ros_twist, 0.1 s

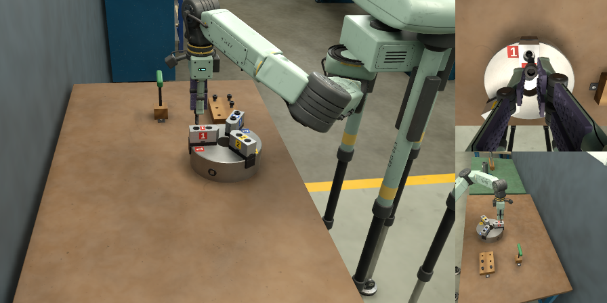R 623 -3 1002, 0 -1 -100, 0 -100 1, 14. Base. Camera 745 1013 1544, -16 -82 -55, -99 16 5

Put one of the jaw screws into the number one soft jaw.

twist: {linear: {x: 0.001, y: 0.007, z: -0.021}, angular: {x: 0.00, y: 0.00, z: 0.00}}
gripper: {position: 0.010}
cmd_vel: {linear: {x: 0.000, y: 0.000}, angular: {z: 0.00}}
